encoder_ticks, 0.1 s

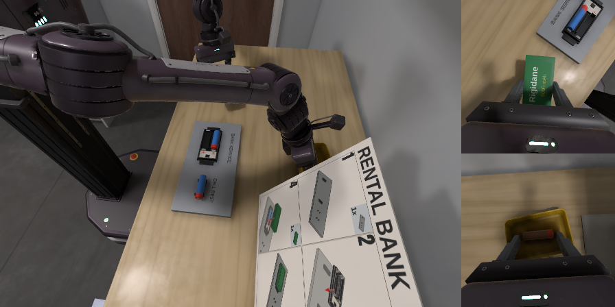R joints 84 8 -114 40 -44 -2 -53, 753 -116 28, 50 2 -87, 5 -100 0, 76. L joints 73 52 -82 111 -68 -11 -96, 469 126 74, 17 -29 -94, -87 -50 0, 56. Torso joints 709. Base. Camera 575 -464 545, -7 56 -82, 99 12 -1
3008,2135,747,2504,1544,2021,1440,76,2877,2640,1115,3314,1272,1925,958,56,709,0,0,2048

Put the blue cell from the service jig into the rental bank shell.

3014,2139,749,2511,1539,2020,1442,76,2877,2640,1115,3315,1272,1925,958,46,709,0,0,2048
